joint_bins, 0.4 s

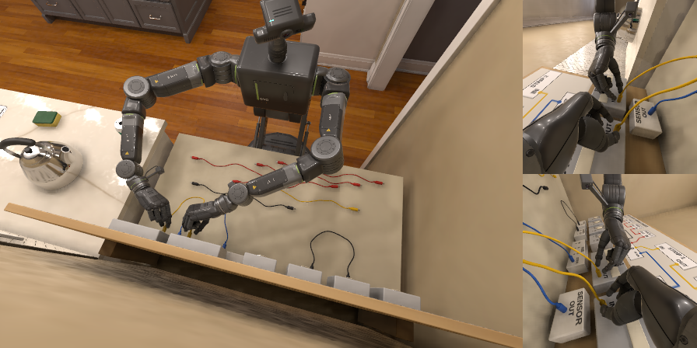R joints 104 55 -110 73 4 34 48, 675 -267 149, 72 30 -63, 7 87 49, 9, tips 15 30 125, 15 64 126, 6 44 74, -10 40 66, -22 39 60. L joints 104 5 -108 67 19 -7 46, 674 -165 150, 71 -28 -64, -5 90 -44, 9, tips 15 -29 125, 15 -64 125, 6 -43 74, -9 -40 65, -21 -40 59. Torso joints 218. Base. Camera 783 148 1013, -39 -13 -91, -24 97 -4

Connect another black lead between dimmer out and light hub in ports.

174 163 98 217 125 28 159 22 128 128 128 128 128 128 128 128 128 128 128 128 128 128 128 153 145 132 199 143 32 148 23 128 128 128 128 128 128 128 128 128 128 128 128 128 128 128 127 128 128 128
